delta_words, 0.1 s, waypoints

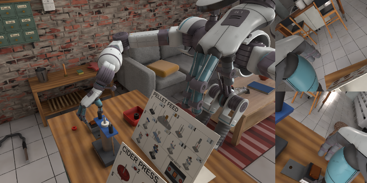R -276 695 910, 0 100 -1, -85 0 -53, 66, tips 21 15 153, 33 101 154, 9 101 154. L 150 217 369, 0 100 0, 76 0 65, 119, tips 21 14 152, 30 -130 154, 6 -130 154. Base. Camera 793, -2 51 86, 100 3 0

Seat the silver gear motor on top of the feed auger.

R right 1 down 48 near 2 open 1t500500500i500500500m500500500 L down 1 tipaway 0 B500500500
